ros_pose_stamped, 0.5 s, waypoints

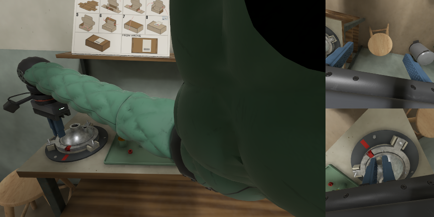R 682 131 83, 0 -1 -100, 40 92 -1, 13. L 571 439 296, 0 0 -100, 0 100 0, 110. Base. Camera 256 -224 401, 90 -1 -44, 1 -100 3
right_pose: {position: {x: 0.6818, y: 0.1307, z: 0.0831}, orientation: {x: 0.204, y: 0.979, z: -0.003, w: 0.001}}
right_gripper: {position: 0.0127}
left_pose: {position: {x: 0.5713, y: 0.4391, z: 0.2956}, orientation: {x: -0.001, y: -1.000, z: 0.001, w: 0.001}}
left_gripper: {position: 0.1100}
base: {forward: 0.0000, left: 0.0000, turn_left: 0.000}

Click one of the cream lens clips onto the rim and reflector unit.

right_pose: {position: {x: 0.6812, y: 0.1389, z: 0.0594}, orientation: {x: 0.212, y: 0.977, z: 0.000, w: 0.000}}
right_gripper: {position: 0.0000}
left_pose: {position: {x: 0.5714, y: 0.4378, z: 0.2961}, orientation: {x: -0.001, y: -1.000, z: 0.000, w: 0.001}}
base: {forward: 0.0000, left: 0.0001, turn_left: 0.000}
